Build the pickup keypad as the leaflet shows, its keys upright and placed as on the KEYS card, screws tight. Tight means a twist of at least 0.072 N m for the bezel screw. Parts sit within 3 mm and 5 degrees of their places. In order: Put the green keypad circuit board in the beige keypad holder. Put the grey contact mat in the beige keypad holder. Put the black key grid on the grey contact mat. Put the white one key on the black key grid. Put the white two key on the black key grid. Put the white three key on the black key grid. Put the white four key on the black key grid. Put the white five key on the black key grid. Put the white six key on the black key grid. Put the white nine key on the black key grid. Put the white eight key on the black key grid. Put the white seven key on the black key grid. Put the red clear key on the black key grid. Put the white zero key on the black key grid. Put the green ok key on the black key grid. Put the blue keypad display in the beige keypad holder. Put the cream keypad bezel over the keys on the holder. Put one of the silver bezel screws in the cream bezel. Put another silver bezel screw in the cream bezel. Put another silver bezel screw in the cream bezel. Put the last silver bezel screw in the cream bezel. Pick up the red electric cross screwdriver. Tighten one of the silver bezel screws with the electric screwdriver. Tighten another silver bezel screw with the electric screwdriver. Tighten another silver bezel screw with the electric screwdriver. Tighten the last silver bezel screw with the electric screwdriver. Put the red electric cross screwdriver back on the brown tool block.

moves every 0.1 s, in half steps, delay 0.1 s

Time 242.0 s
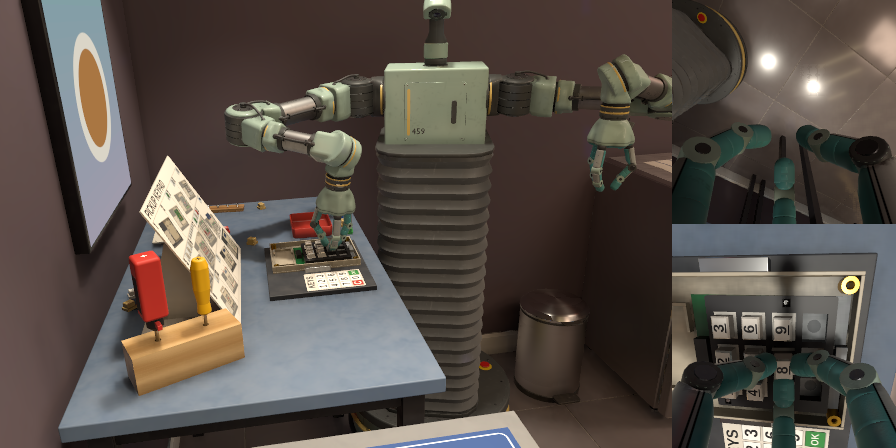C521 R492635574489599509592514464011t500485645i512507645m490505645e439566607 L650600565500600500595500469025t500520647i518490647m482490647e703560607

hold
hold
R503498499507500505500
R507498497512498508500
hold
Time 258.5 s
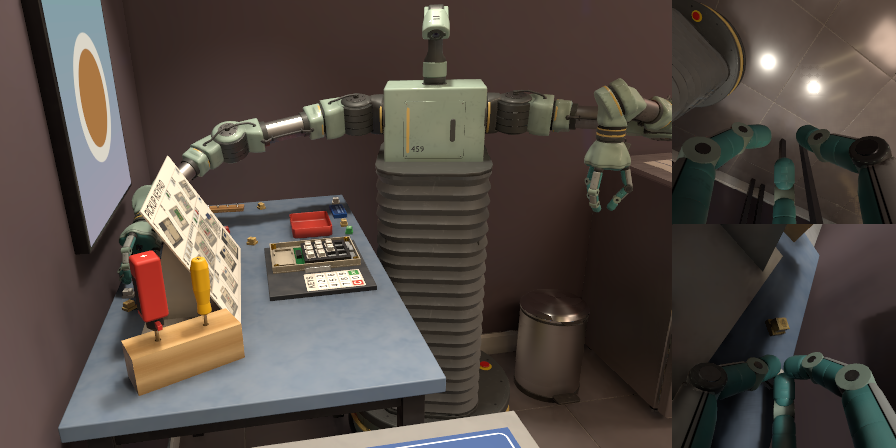C521 R380636539500543410407467484007t500487645i510505645m491506645e424584640 L649612565500600500595500469025t500520647i518490647m482490647e702573607

R493486517494506488500
Rm499500501
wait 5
R503498502
hold
hold
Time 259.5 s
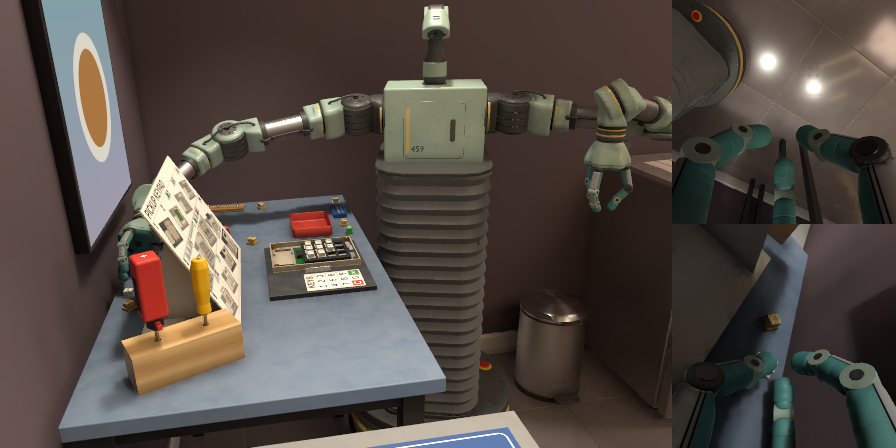C521 R378635542500540408405473489015t500484647i513507646m486508647e423584643 L649612565500600500595500469025t500520647i518490647m482490647e702573607

hold
Rt500496500i504502500m497502500
Rt500488500i511507500m489506500
Rt500486500i513507500m488507500
Ri510506500m490506500
hold
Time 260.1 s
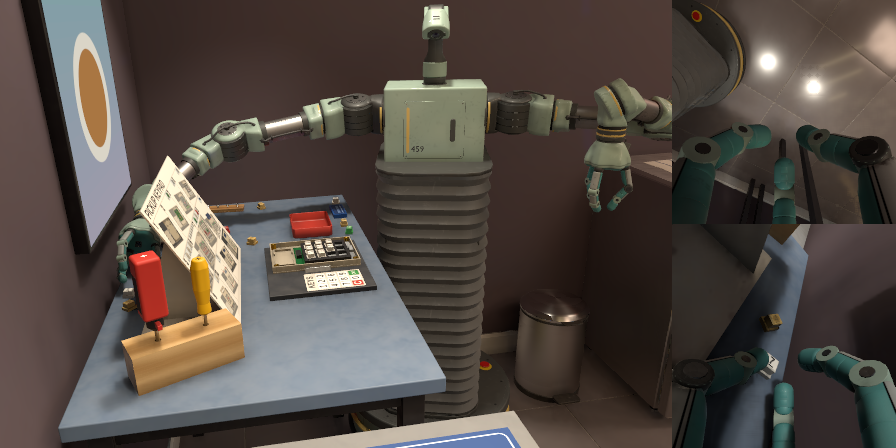C521 R378635542500540408405473489034t500474647i521512646m479512647e423584643 L649612565500600500595500469025t500520647i518490647m482490647e702573607

hold
hold
R504500498501498503500
R506502495504498505500
R507504490504496508500
R507504490504496508500
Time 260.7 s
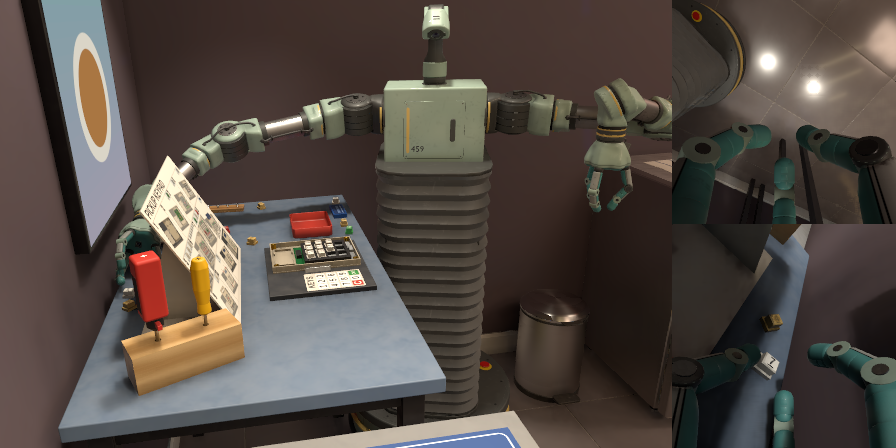C521 R378635541500540408405472488045t500470647i526515646m473515647e424584642 L649612565500600500595500469025t500520647i518490647m482490647e702573607

hold
hold
R503496499502500501500
hold
hold
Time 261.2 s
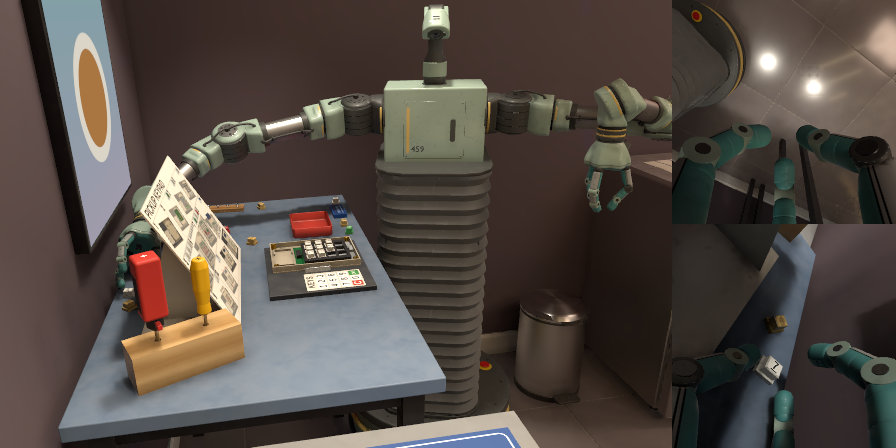C521 R379636540500542409406469485045t500470647i526515646m473515647e424584641 L649612565500600500595500469025t500520647i518490647m482490647e702573607

hold
R501500498501498506500t500505500i496498500m504498500
R502504494505496511500
R502506489507494515500t500502500i499499500m502499500
R502506487509494516500t500504499i494497498m506496498
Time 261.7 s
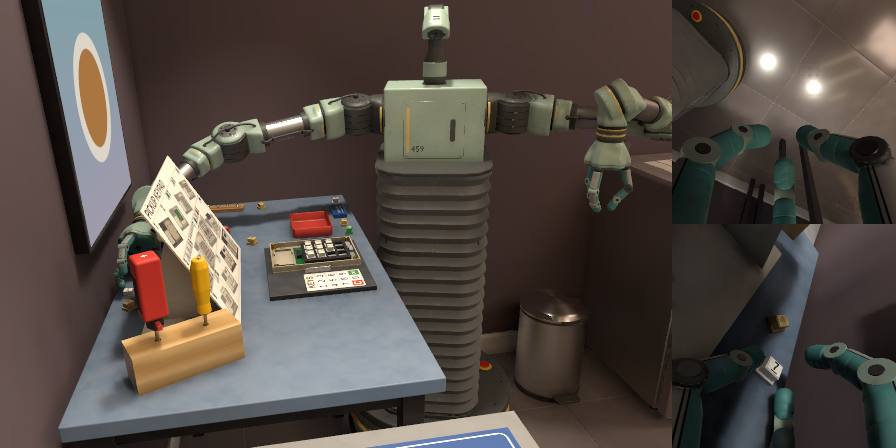C521 R379637539500544410407466484038t500474647i524514646m476514647e424584640 L649612565500600500595500469025t500520647i518490647m482490647e702573607

R502508487509494516500t500501500i499499500m501499500
R502506487509494516500t500505499i495497499m506497498
R504506488509492516500t500499501i501500501m499501501
R502506489509492516500
Ri502501501
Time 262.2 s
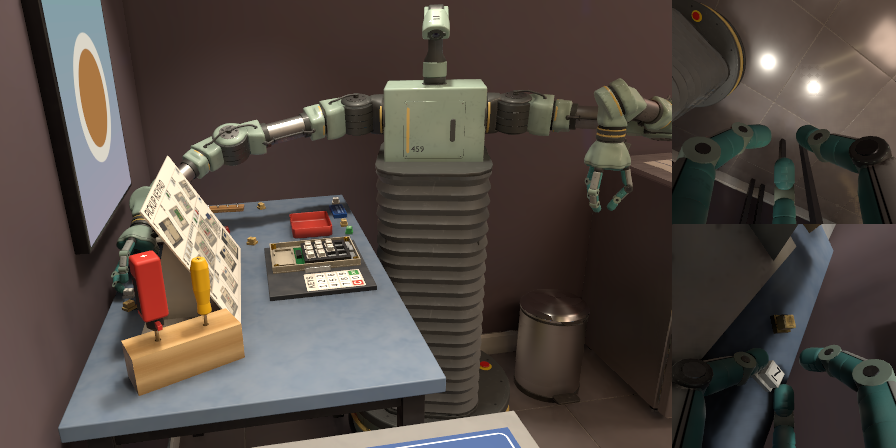C521 R379639536499550413413457477031t500476646i521512646m480512646e426584635 L649612565500600500595500469025t500520647i518490647m482490647e702573607

R501500498503498507500t500499500
hold
hold
hold
Rt500506500i496498500m505497500
hold
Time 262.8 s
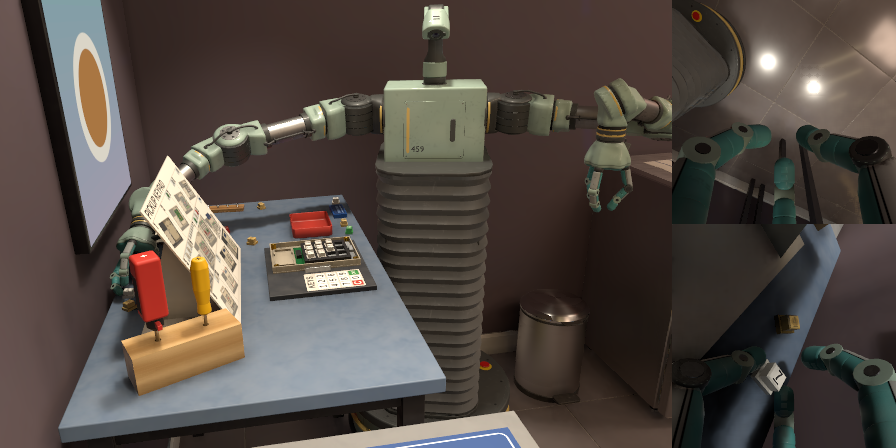C521 R379640535498551414415454474034t500474647i522512647m478513647e426584633 L649612565500600500595500469025t500520647i518490647m482490647e702573607

Rt500506500i495498500m505497500
Rt500506500i495497500m505497500
Ri495497500
Rt500503498i497498498m505497497
Rt500508495i491495494m511493493
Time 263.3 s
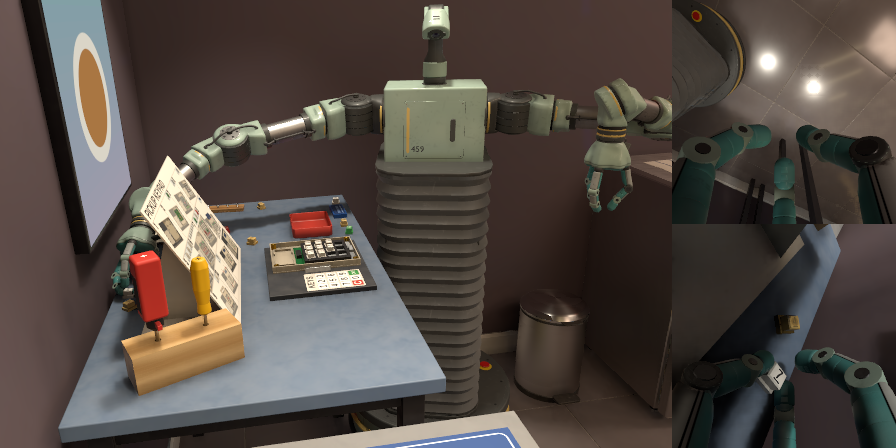C521 R379640535498551414415454474021t500482647i516509647m484510648e426584633 L649612565500600500595500469025t500520647i518490647m482490647e702573607

Rt500512494i487492492m516489490
Rt500513494i488493493m515488491
Rt500513494i491495495m514486490
Ri496498498m512484491
hold
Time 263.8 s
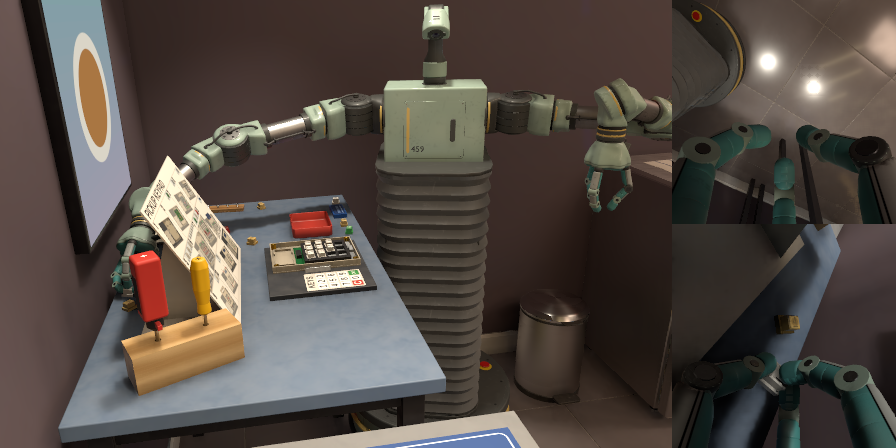C521 R379640535498551414415454474008t500484646i504502640m489512645e426584633 L649612565500600500595500469025t500520647i518490647m482490647e702573607

Rm511483491
hold
hold
hold
R501490506496502495500t500513493i497499498m511482490
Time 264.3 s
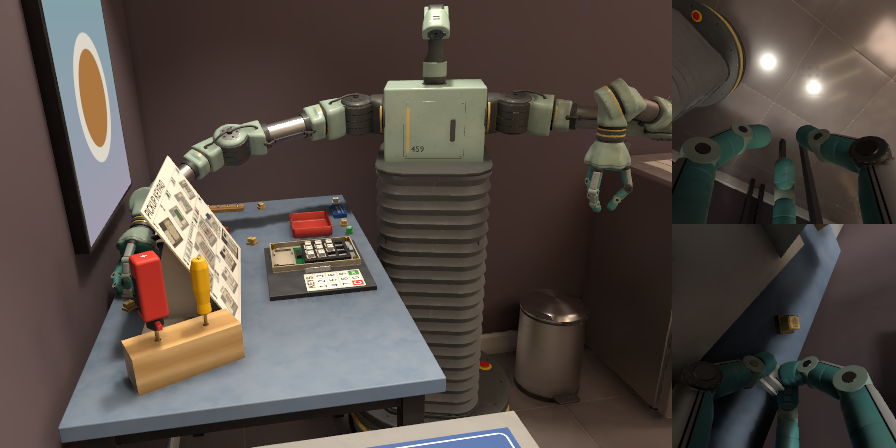C521 R379640535498551414415454474008t500484646i503502640m488511645e426584633 L649612565500600500595500469025t500520647i518490647m482490647e702573607

R502486508494506491500
R501480513491508484500
R499480516490508483500m510482490
R497480522489510480500
R498482528488510479500
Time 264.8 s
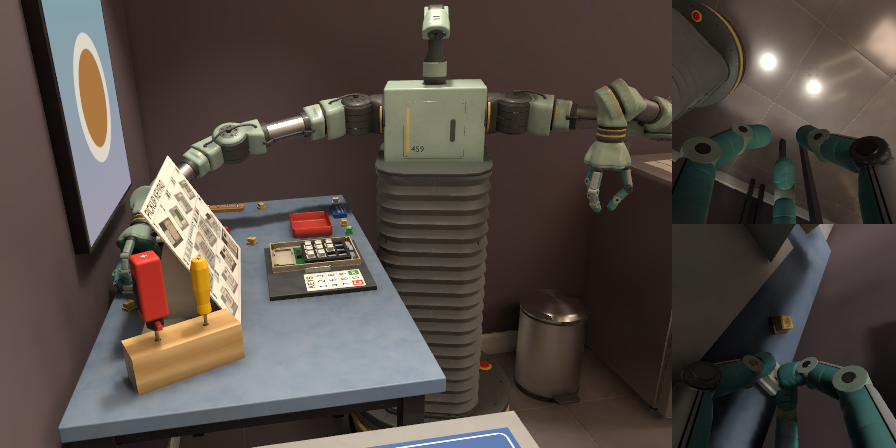C521 R379638536499548412411459479007t500483646i502501639m488510645e425584636 L649612565500600500595500469025t500520647i518490647m482490647e702573607

R497482529487510477500i499500499m510481490
R498484528488508479500
R498488520491506484500
Ri499499499m511482490
hold
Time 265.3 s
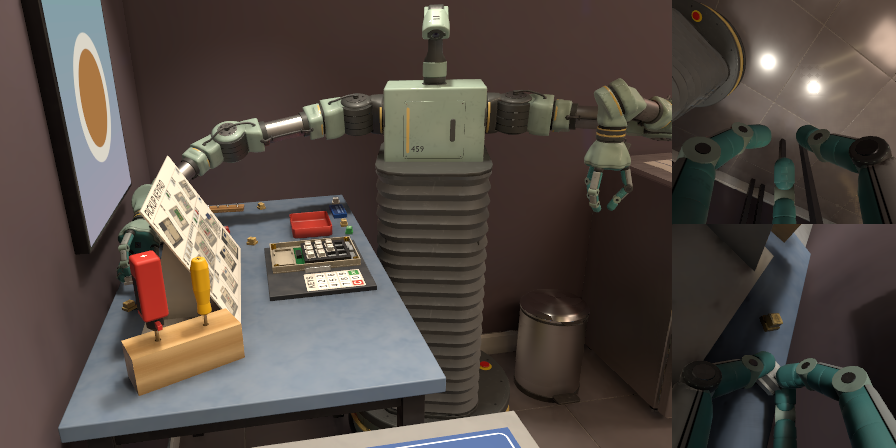C521 R378635541499540409405471488007t500483646i501501638m487509645e424584642 L649612565500600500595500469025t500520647i518490647m482490647e702573607

R503496502
Ri500500501m510482491
hold
R498492511498502496500
R493488524491506489500i499499499
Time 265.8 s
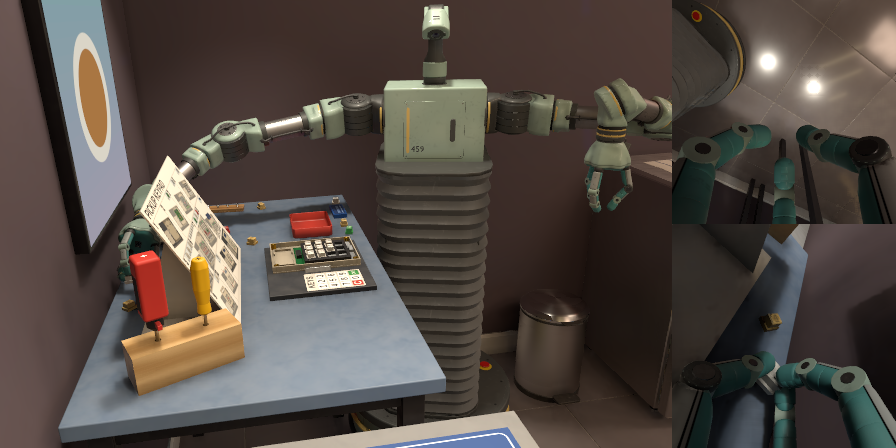C521 R378635542499540408404473489007t500483646i501501639m487509646e423584643 L649612565500600500595500469025t500520647i518490647m482490647e702573607

R487484540486510481500
R484482552483512476500
R481480562483512476500
R480482568483512476500
R480484578485510480500
